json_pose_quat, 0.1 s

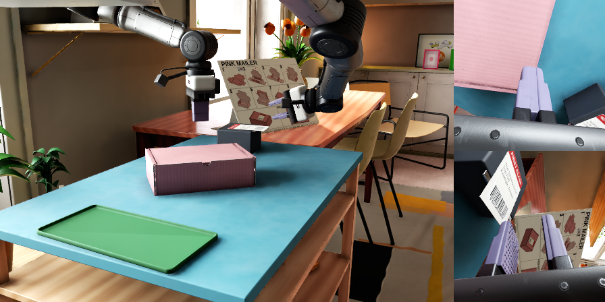R 611 -321 139, 42 86 -30, 4 31 95, 30. L 365 -152 153, 0 0 -100, 88 47 0, 0. Base. Camera -698 -441 341, 95 20 -25, 20 -98 0
{"right": {"position": [0.611, -0.321, 0.139], "rotation": [0.162, 0.142, 0.792, 0.571], "gripper": 0.030}, "left": {"position": [0.365, -0.152, 0.153], "rotation": [0.000, 0.514, 0.858, -0.001], "gripper": 0.000}, "base": [0.000, 0.000, 0.000]}

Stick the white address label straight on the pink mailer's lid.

{"right": {"position": [0.611, -0.321, 0.121]}}
